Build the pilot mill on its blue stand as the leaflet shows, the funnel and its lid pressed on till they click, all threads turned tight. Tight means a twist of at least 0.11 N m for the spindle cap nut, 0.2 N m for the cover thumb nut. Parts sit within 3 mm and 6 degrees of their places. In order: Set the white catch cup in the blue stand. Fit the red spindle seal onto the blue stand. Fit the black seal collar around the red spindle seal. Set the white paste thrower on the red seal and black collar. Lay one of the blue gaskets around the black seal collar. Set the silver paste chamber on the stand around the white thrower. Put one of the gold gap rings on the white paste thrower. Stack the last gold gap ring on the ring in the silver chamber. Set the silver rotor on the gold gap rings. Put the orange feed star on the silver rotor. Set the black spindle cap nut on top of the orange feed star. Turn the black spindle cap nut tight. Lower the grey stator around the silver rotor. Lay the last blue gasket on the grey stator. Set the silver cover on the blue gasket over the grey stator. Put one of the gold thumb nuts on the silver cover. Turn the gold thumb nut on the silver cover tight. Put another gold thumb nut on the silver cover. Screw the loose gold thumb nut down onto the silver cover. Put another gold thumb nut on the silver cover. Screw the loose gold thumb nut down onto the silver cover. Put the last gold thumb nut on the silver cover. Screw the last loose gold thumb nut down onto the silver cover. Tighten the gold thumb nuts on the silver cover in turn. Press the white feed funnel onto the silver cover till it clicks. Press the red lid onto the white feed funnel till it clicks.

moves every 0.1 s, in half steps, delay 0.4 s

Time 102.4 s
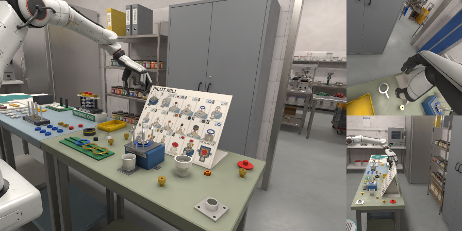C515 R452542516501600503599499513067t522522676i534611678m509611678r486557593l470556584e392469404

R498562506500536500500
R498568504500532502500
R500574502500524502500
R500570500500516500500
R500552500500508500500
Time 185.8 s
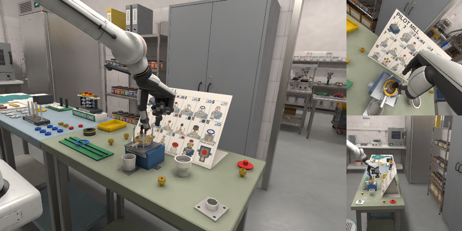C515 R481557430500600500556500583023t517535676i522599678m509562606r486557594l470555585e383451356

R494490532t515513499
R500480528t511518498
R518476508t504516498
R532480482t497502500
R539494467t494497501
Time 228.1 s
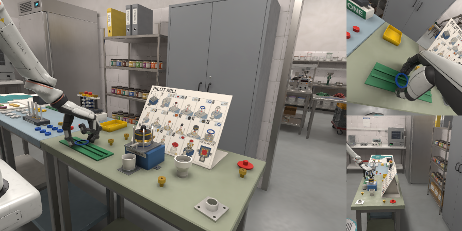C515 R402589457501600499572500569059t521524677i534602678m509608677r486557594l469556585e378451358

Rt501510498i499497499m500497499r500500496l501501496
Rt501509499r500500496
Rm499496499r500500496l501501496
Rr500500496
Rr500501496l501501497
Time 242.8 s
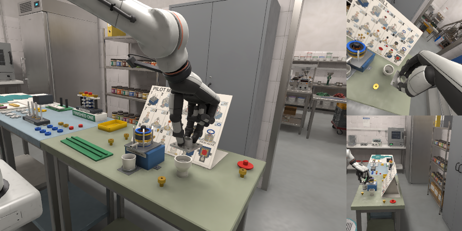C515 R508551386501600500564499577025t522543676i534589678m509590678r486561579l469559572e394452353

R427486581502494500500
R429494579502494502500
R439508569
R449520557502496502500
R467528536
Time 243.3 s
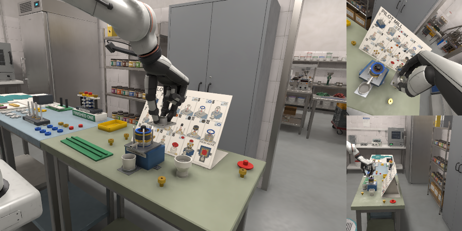C515 R489543408501600500560499580025t522543676i534589678m509590678r486561579l469559572e377451353

R484528518
R494518504502500500500
hold
R500498500
hold
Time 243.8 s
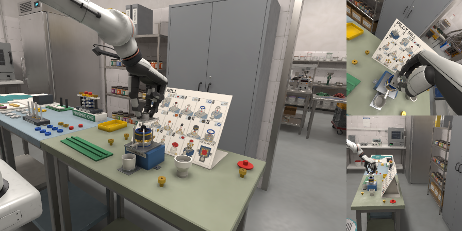C515 R474546425500600500557500582025t522543676i534589678m509590678r486561579l469559572e372451350

hold
hold
hold
hold
hold
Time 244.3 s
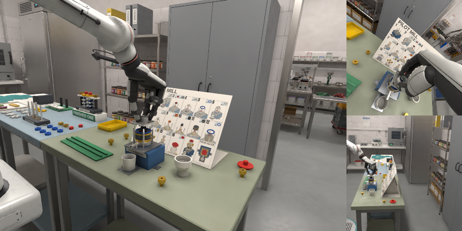C515 R473549426500600501557499582025t522543676i534589678m509590678r486561579l469559572e372451350

R500498498
hold
R500498498
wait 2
R500502500500496500500
R500506500500492500500
R500512500
R500514498
R500514498
R500510498
hold
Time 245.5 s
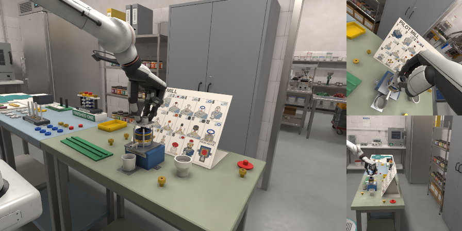C515 R473550426500600501554499584025t522543676i534589678m509590678r486561579l469559572e373451351

R500500500
hold
hold
R500504498
R500510498
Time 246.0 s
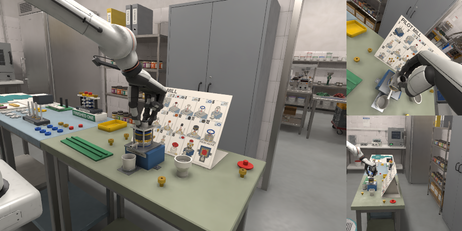C515 R474553426500600501554499584025t522543676i534589678m509590678r486561579l469559572e375451351

R500512500
R500510500
hold
hold
R502506498
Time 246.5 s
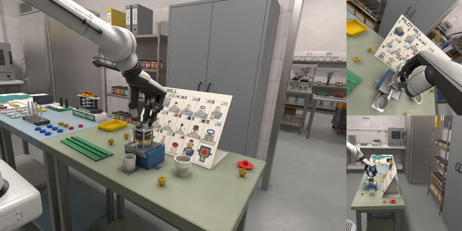C515 R474555426500600501554499584025t522543676i534589678m509590678r486561579l469559572e375451351

R504504496500498500500
R504502498500496500500
R504502502500494500500
R502502504500494500500
R502502504500496500500t498519495m500492498
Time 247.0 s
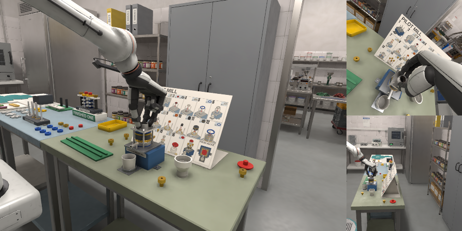C515 R474555426500600501554499584025t522543676i534589678m509590678r486561579l469559572e376451352

R498502504
R496502504500502500500
R496504502500506500500
R494504500500506500500
R494504498500506500500
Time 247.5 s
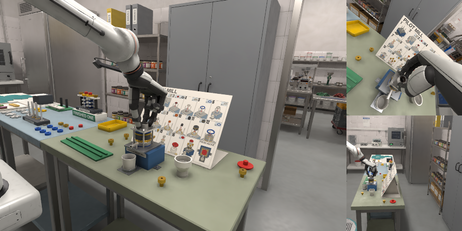C515 R474555426500600501550499586025t523542677i534588678m509588678r486561579l469559572e377451352

R496504496500508500500
R498502494500506500500
R500498494500504500500t501518495m499490496
R502498496500500500500
R504498496500496500500
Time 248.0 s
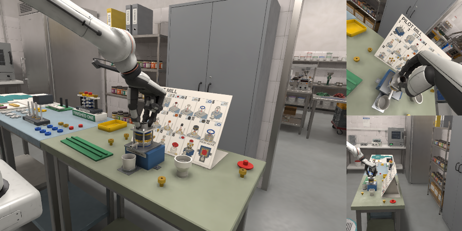C515 R473555426500600501555499583025t521543676i534588678m509590679r486561579l469559572e375451351

R506498498500494500500
R506498500498494500500
R504500500498496500500
R500500500
R500500500
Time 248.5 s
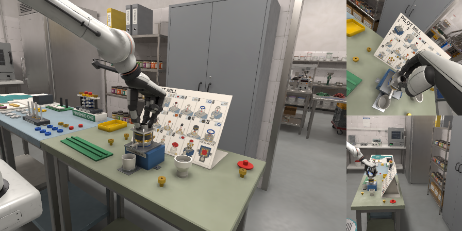C515 R473556425500600501556499583025t521543676i534589678m509590679r486561579l469559572e375451351

hold
hold
Rt500512496i499494498m500493497
Rt500504499i500498499m500498499
Rt500499500i500501500m500501500
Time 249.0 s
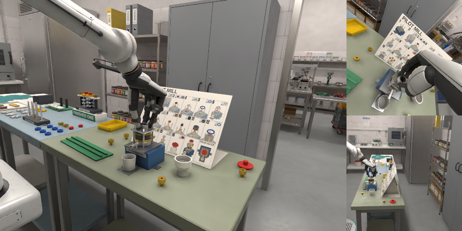C515 R474556426500600500554500584025t522543676i534589678m508590679r486561579l469559572e376451352

R500500498t500499500i500502500m500502500
Rt500499500i500503500m500502500
Rt500498500i500503500m500503500
Rt500497500i500505500m500505500
Ri500505501
hold
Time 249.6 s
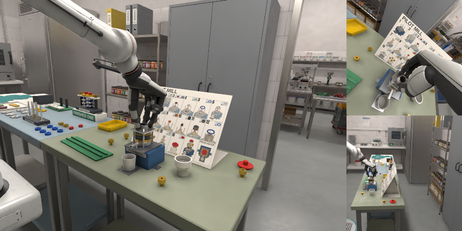C515 R474556426500600500554500584028t522541677i534589678m509591678r486561579l469559572e376451352

Ri500501500
Ri500499500m500499500
hold
Ri500499500
hold
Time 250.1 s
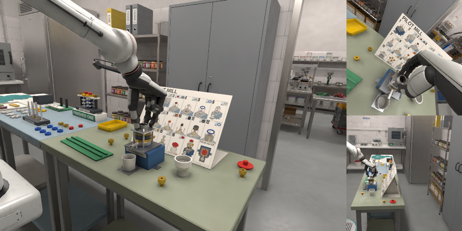C515 R474556426500600500554500584036t522537677i534595678m509596678r486561579l469559572e376451352

Rr501500500l499500500
R498496500t500503500i500497500m500497500r500496514l500496512
R500480500t500505499i499497499m500497499
R506464498500502500500t501517496i499492498m500491497r499498507l502499506
R526458494500508500500t502527492i498487497m500487495r500501496l501501497
R548464489500512500500t502523493i499488497m500489496r500500496l502501496
R574474483500516500500t498486504i501507502m500507503r500500503l500500503
R594484479500518500500r499501504l500500504
R604490476500520500500t498481505r500500503
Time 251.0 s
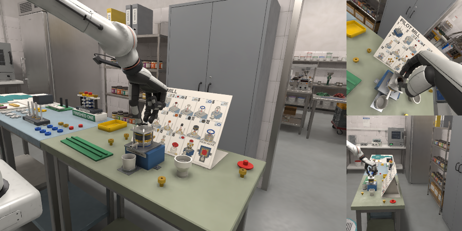C515 R475551425500600500555500584017t522549674i533588677m509588676r486557591l470556582e375451351

R606496476500520498500r500499502l501499502
R604502478500520498500r500499502
R606506476500522498500
R606510476500522496500
R604512478500522496500
